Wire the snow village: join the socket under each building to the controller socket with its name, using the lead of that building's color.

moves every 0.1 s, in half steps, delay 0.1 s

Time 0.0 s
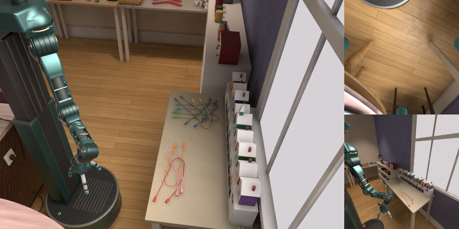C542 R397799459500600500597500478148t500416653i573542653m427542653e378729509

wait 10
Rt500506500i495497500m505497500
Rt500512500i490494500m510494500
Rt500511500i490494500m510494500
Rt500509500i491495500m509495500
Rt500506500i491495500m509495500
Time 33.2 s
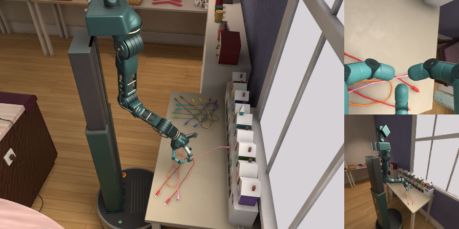C542 R526788476536577446449468420021t500481636i516509637m483510636e449731538

R409512426507552506500
R419514435507550504500
R434512444508546502500
R455512462506538501500
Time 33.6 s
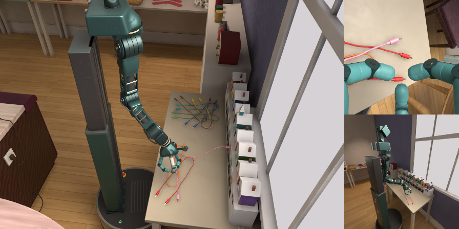C542 R506791462514581442424471441021t500481636i516509637m483510636e451731541

R474510476505530503500
R490506490502518502500
hold
R500500502500502500500
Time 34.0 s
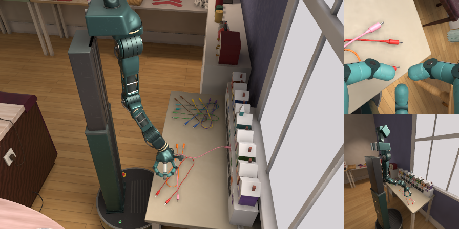C542 R499793456500583444413472459021t500481636i516509637m483510636e453732539

hold
hold
B501500499
B510500499
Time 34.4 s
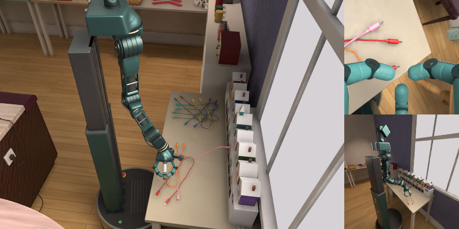C542 R499793456500583444413472459021t500481636i516509637m483510636e453732539

B524500499
B538500501
B542500502
B534500502
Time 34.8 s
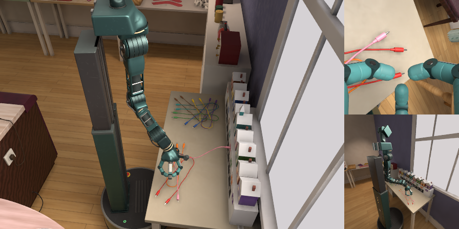C542 R511793457500583444413472459021t500481636i516509637m483510636e466732540

B518500501
hold
hold
hold
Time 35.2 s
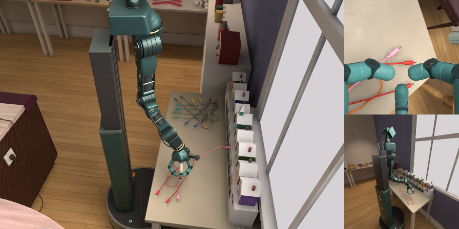C542 R517793457500583444413472459021t500481636i516509637m483510636e470732540

hold
hold
hold
hold
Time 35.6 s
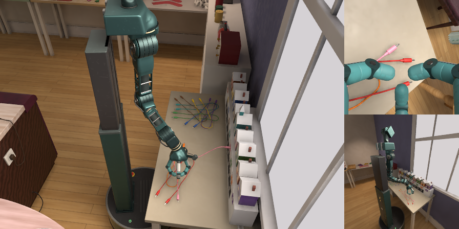C542 R517793457499583444413472459021t500481636i516509637m483510636e470732540

hold
hold
hold
R504504501
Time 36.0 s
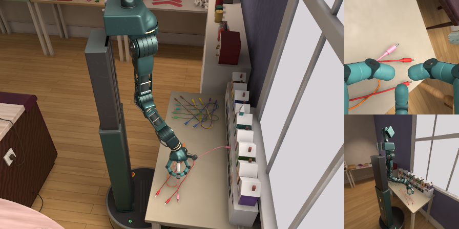C542 R516792457500583444413472459021t500481636i516509637m483510636e470732540

R504516501e500516500
R502534500e500534500
R498548500e500546500
R498554500e500546498
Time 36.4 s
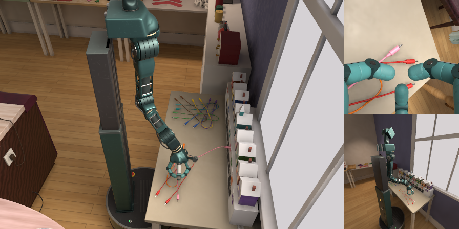C542 R517797457499583444413472459021t500481636i516509637m483510636e470735540

R498552500e500544498
R500544500e500544500
R502538500e500544500
R502528500e500542502
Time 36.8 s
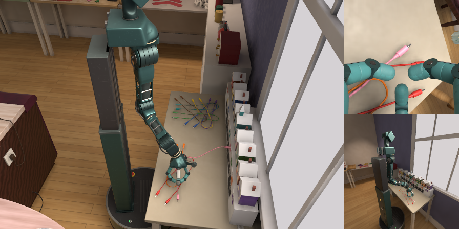C542 R516808457500583444413472459021t500481636i516509637m483510636e470744540

hold
hold
hold
hold
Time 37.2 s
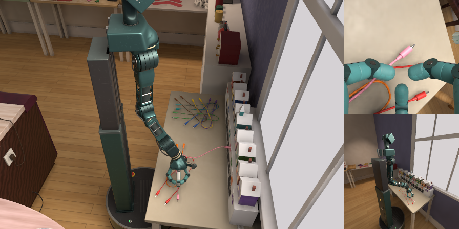C542 R516810457500583444413472459021t500481636i516509637m483510636e470749540

hold
R501510484
R503522466
R503532456500502500500
R504538458
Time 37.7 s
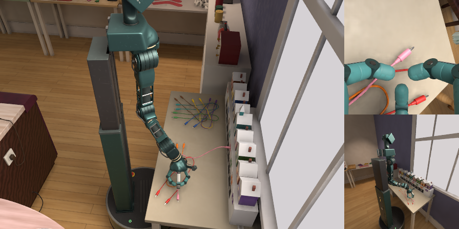C542 R517812454500583444413472459021t500481636i516509637m483510636e472749537

R504538470
R501536484
R501528496
R500518498
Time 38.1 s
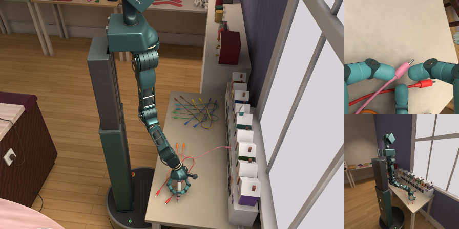C542 R517820448499583444413472460021t500481636i516509637m483510636e475750531

R500508500
hold
hold
hold
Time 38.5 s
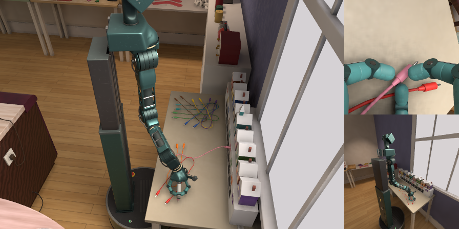C542 R517822448499583444413472460021t500481636i516509637m484509636e476750530

R496504501t500505500i496497500m504498500
R494506501
R494506499500498500500t500505500i495497500m504498501
R498506500t500504500i495497500m503498501
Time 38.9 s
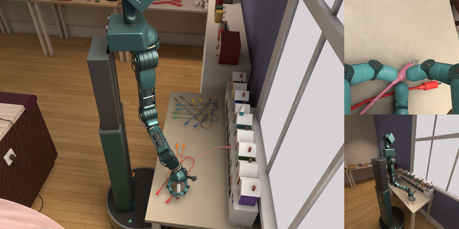C542 R516822448499583444413472460013t500486636i513507637m487507635e475750530

Rt500504500i498499500m503498501
Rt500500499m500500501
Rt500503497i496497497m504498497
R500504498t500504497i494497497m505497497
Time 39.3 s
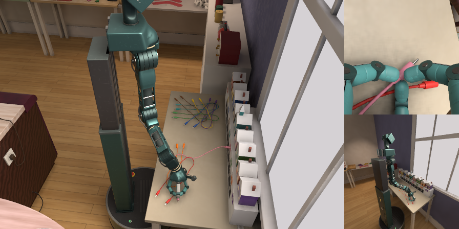C542 R516822448499583444413472459009t500487637i511506636m489506636e475750530

R500498498
R502488498
R502476500m505497497
R500468500t500505497i497498499m506497496
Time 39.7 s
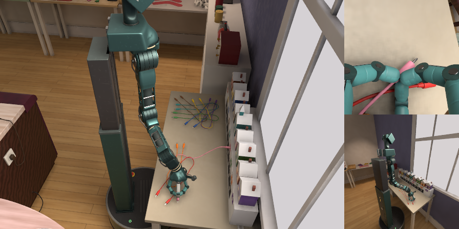C542 R516821447499583444413472459003t500489636i506503633m490506636e475750530

R500476500
hold
Rt500505497m506496496
hold
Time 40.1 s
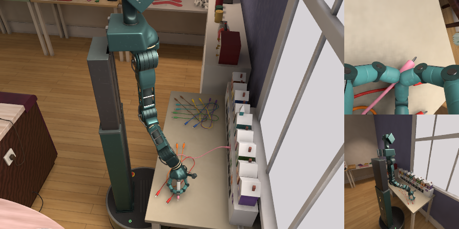C542 R516817448500583444413472459002t500489636i505503634m490506636e475750531

R500500500
hold
R502482500498494500500t500507496i495497497m509495494
R506450501498482500500t500507495i494497496m509495493
R517422505498466500500m510494493
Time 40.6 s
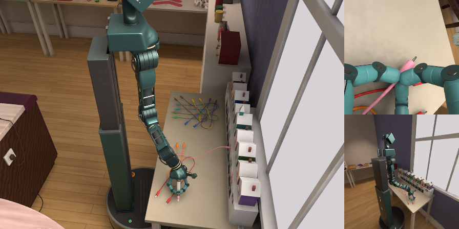C542 R517816448500583444414472458002t500489637i505503634m490506637e475750532

R533408509496450499500t500508495i494496496m511494492
R551412512494438499500t500509494i492496495m512493491
R564428515494430499500t500510493i491495493m513492489
R578454518495424497500t500511492i490494492
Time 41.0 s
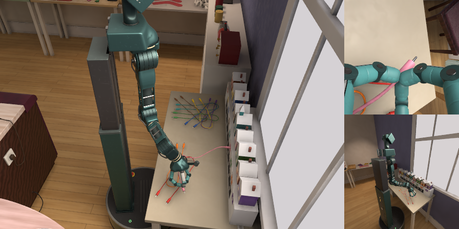C542 R523799449519581444431471434001t500489637i505503634m490506637e475750531

R588478518495424495500m514492488
R595502517495424495500
R601524516497426495500
R601542514497432495500
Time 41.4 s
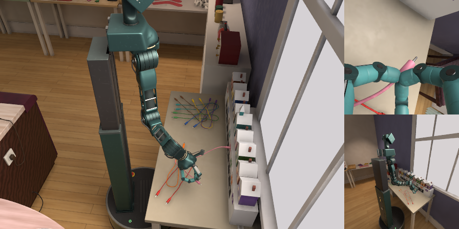C542 R541793453547578459473468409001t500489637i504503634m490506637e480749520

R596554509499440494500
R585558505499450496500
R569554502499462496500
R553548500500474498500
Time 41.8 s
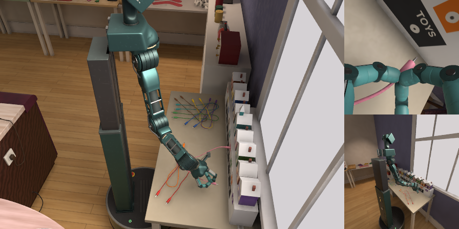C542 R561803456563575482512467406001t500489637i504502634m490506637e492744505

R539538500500482498500
R524526501500488500500
R510512502
Rt500510493i492496494m512493490
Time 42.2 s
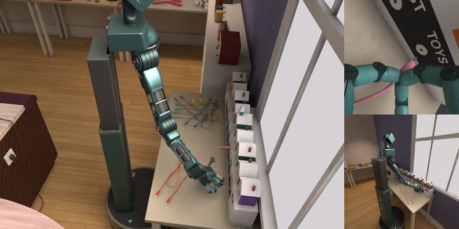C542 R570811456567574491526466409001t500489637i504502634m490506637e501738495

R498500500t500508494i494497496m510494492
hold
hold
hold
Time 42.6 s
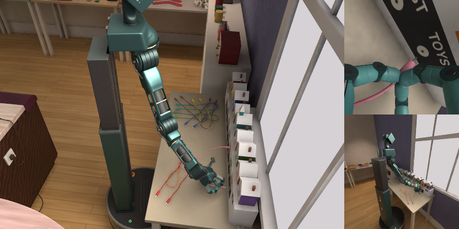C542 R571811456566574492526467410001t500489637i504502634m490506637e501738495

hold
hold
hold
hold
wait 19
